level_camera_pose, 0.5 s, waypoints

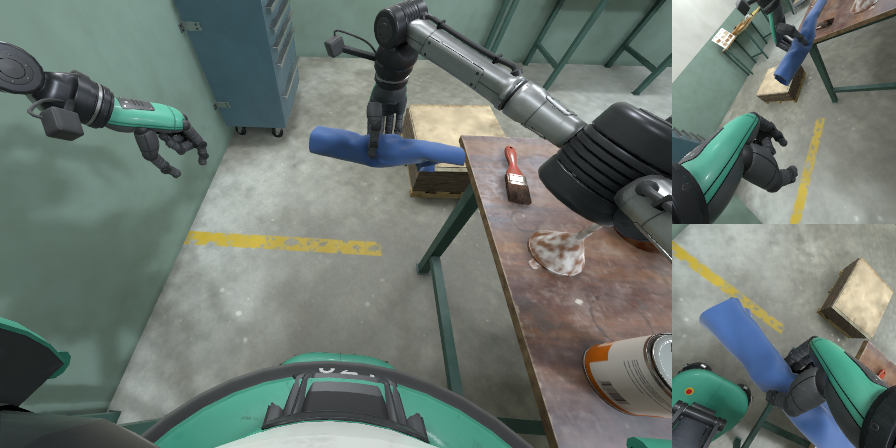R 80 373 437, -5 82 -57, 7 57 82, 25, tips 20 19 125, 20 62 127, 3 56 126, -12 54 122, -28 52 110. L -277 333 352, 0 100 -1, -76 0 -65, 20, tips 15 -22 124, 16 -72 125, 6 -43 74, -10 -41 66, -21 -39 60. Base. Head 4 52. Camera 526, 0 83 55, 100 1 0
R520593359495582443507557582025t500500500i500500500m500500500r500500500l500500500 L431583338500600499424500435020t500500500i500500500m500500500r500500500l500500500 B500500500 E500500

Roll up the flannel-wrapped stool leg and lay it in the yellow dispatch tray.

R520593359495582443507557582010t498535490i500478492m501489495r501496498l501499499 Ll501500499 B505500501
